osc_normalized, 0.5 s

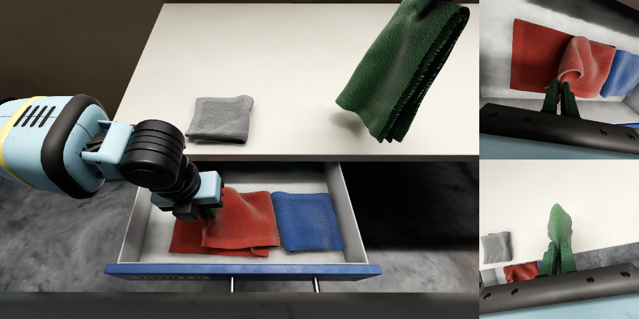R 580 -276 1063, 37 1 -93, 1 -100 0, 8. L 383 66 761, 0 -22 -98, -1 -98 22, 8. Base. Head 0 56. Camera 213 0 1207, 56 0 -83, 0 -100 0

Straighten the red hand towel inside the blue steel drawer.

[0.000, 0.000, 0.000, 0.000, 0.000, 0.000, 0.93, 0.000, 0.173, -0.212, -0.050, 0.001, -0.003, 0.85, 0.000, 0.000, 0.000, 0.000, 0.000]
